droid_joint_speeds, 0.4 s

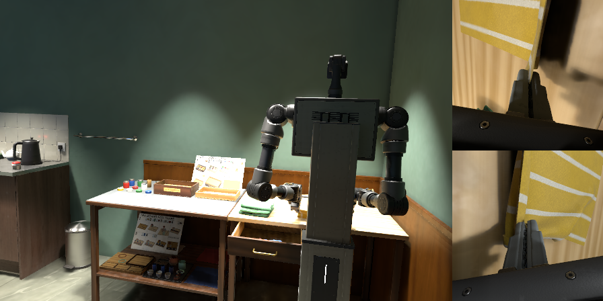R joints -16 3 -17 105 -14 -48 -84, 397 -87 858, 55 36 -75, 70 29 65, 2. L joints -14 13 -38 106 29 -47 -87, 396 143 858, 66 -9 -75, -74 10 -66, 2. Torso joints 939. Base. Camera -1502 104 1423, 96 25 -12, 26 -97 3

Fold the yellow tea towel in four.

[-0.11, 0.03, -0.15, -0.05, 0.31, 0.02, -0.41, 0.97, -0.11, 0.00, -0.04, -0.09, 0.03, 0.08, 0.02, 1.00, 0.001, 0.000, 0.000, 0.000]
